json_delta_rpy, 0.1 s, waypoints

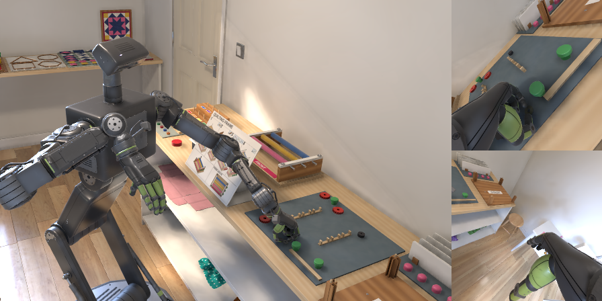R 402 -270 1171, 0 0 -100, 100 -8 0, 96, tips 15 -12 123, 21 106 124, 4 106 125, -13 107 122, -28 104 102. L 632 242 807, 0 -1 -100, -71 -70 1, 6, tips 18 -31 107, 18 -61 109, 6 -43 66, -10 -41 59, -21 -40 54. Base. Camera 1108 -1086 1857, -45 78 -44, 85 52 6

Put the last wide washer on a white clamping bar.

{"right": {"position": {"x": -0.2, "y": 0.6, "z": 0.3}, "rotation": {"roll": -0.1, "pitch": 0.0, "yaw": 0.0}, "thumb": {"thumb_x": -0.1, "thumb_y": 0.1, "thumb_z": 0.0}}, "left": {"position": {"x": -0.9, "y": 2.8, "z": 32.5}, "rotation": {"roll": 0.5, "pitch": 0.0, "yaw": 0.5}, "grip": 0.00, "thumb": {"thumb_x": -0.1, "thumb_y": -3.6, "thumb_z": -2.1}, "index": {"index_x": 0.7, "index_y": 5.0, "index_z": -3.0}, "middle": {"middle_x": 0.0, "middle_y": -1.0, "middle_z": -1.5}, "ring": {"ring_x": -1.0, "ring_y": -1.3, "ring_z": -2.2}, "little": {"little_x": 0.4, "little_y": 0.1, "little_z": -0.1}}, "base": {"forward": 0.3, "left": 0.3, "turn_left": 0.0}}
